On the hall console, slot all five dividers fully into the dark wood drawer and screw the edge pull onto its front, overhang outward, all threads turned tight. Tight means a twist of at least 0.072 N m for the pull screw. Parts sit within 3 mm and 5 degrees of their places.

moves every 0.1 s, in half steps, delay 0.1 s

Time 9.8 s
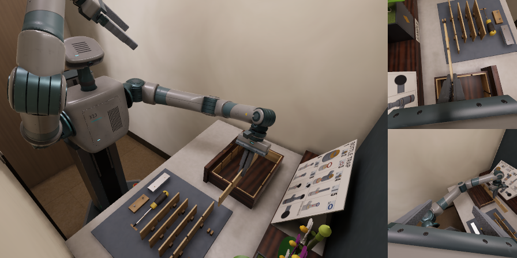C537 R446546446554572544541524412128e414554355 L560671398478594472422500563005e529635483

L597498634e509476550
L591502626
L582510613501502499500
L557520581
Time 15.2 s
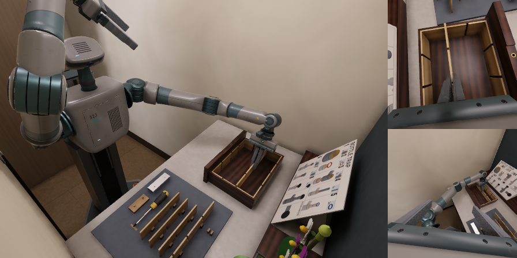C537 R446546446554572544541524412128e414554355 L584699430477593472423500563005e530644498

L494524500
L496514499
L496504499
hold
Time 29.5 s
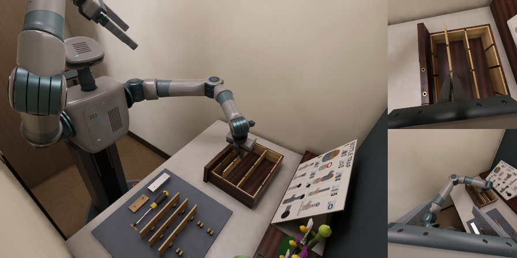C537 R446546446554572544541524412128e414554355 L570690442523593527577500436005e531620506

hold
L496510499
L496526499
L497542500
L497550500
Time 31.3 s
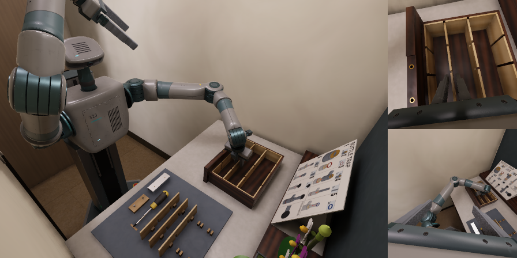C537 R446546446554572544541524412128e414554355 L569703442523593528577500436022e531627505

L497488500
L497474500e500486494
L497446500e500470494
L497414500e499454499
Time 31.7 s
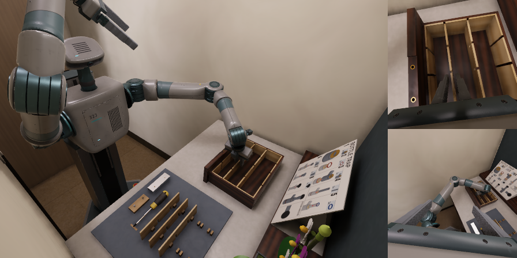C537 R446545446554572544541524412128e414554355 L570701442523593528577500436022e531626505

L492394491500504500500
L482390479500514500500
L467408460501532501500
L456438443501554501500
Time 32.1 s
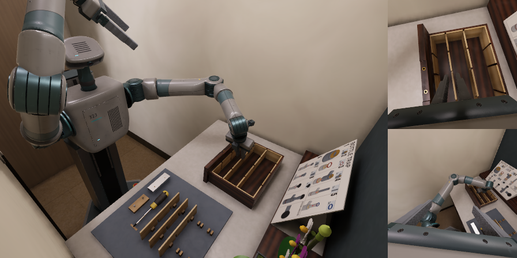C537 R446546446554572544541524412128e414554355 L568686440525593526574499433022e531618505

L447464428500572500500
L440482418500582500500
L435492413500586500500
L429496410500588500500e499496479
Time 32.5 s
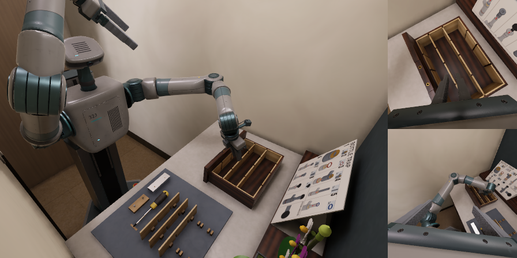C537 R446546446554572544541524412128e414554355 L560680429533593516543500410022e530614503

L428498408500588500500e499496479
L428498408500586500500e499498476
L425498408500586500500e499502476
L425498408499586501500e499504476
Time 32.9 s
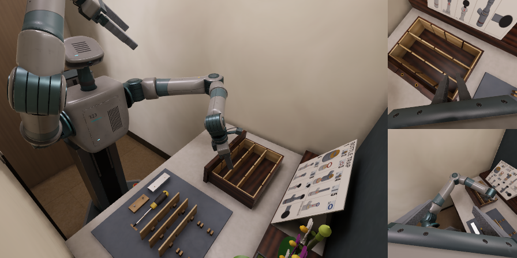C537 R446545446554572544541524412128e414554355 L549679414536593499495500400022e530613500

L425498408499588501500e498504469
L424498410499588501500
L422498408500586500500
L421498410500586500500
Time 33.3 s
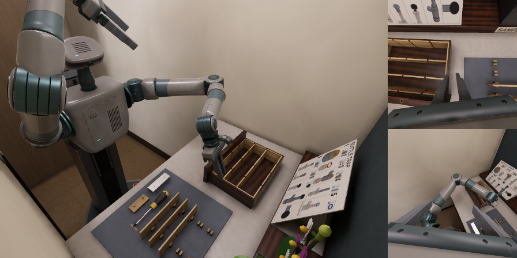C537 R446546446554572544541524412128e414554355 L538680399531593482449500414022e530613496

L421498410500586500500
L421498413499588501500
L418498413499588501500
L419498414499588501500e491514445
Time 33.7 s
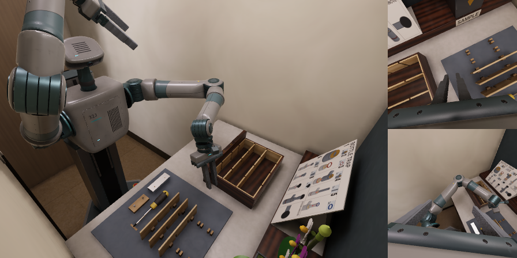C537 R446545446554572544541524412128e414554355 L525680385519593470415501448022e529615489

L418496415497588500500e488510439
L418496415497588500500e485516433
L419496417497586500500
L418498418500586500500
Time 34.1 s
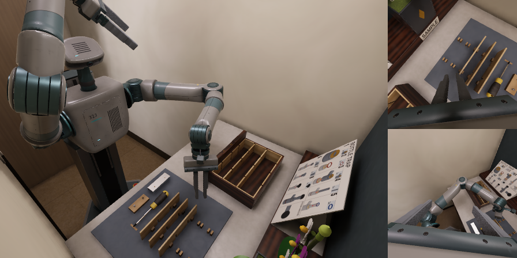C537 R446545446554572544541524412128e414554355 L512679371502593464400500494022e528616480

L422500422500586500500
L425504428500586500500
L434518438497576500500
L447536451497558500500
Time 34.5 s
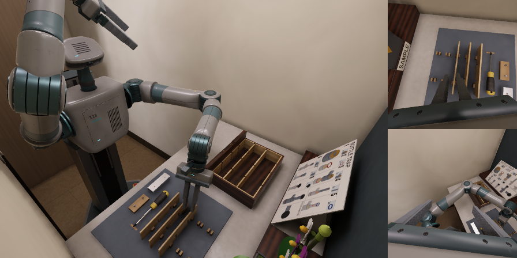C537 R446545446554572544541524412128e414554355 L500680358485594468409500541022e523620465

L464548466497536500500
L478552480500518500500
L489540491
L493524498
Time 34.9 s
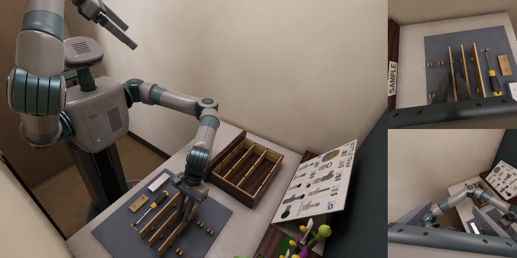C537 R446545446554572544541524412128e414554355 L494688352479593471419500559022e520626456

hold
hold
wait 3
L500500503
L501500504
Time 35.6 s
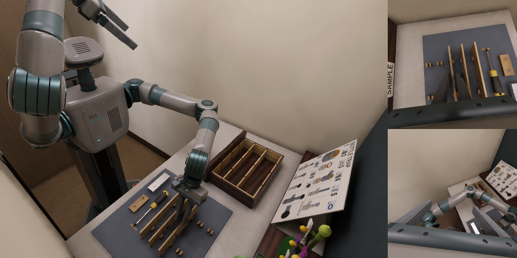C537 R446545446554572544541524412128e414554355 L494690352479593471420500560022e519628456

hold
hold
L499498501
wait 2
L499510501
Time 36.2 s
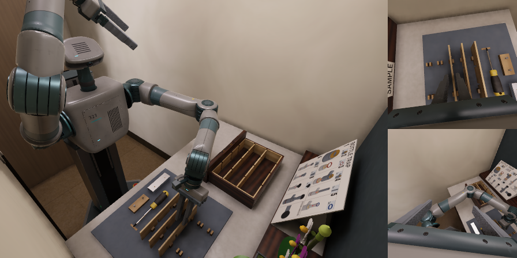C537 R446545446554572544541524412128e414554355 L494690352479593471420500559022e519628456

L497524503499502499500
L497544503
L497556503
L499556501500500500500
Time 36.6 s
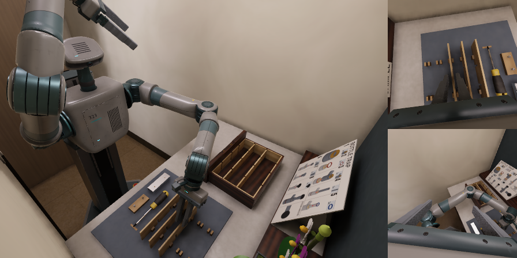C537 R446545446554572544541524412128e414554355 L494695353479593471420500560022e519630456

L499546501
L499530501
L499514501500500500478
hold
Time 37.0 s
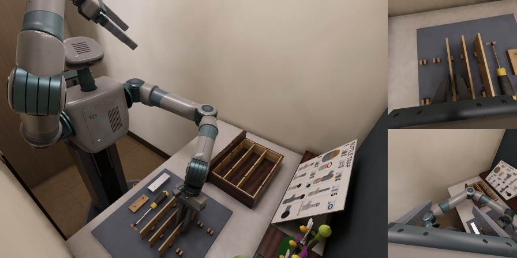C537 R446545446554572544541524412128e414554355 L494702353479593471420500560018e519635456

hold
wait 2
L499488501
L499472501
L499440501
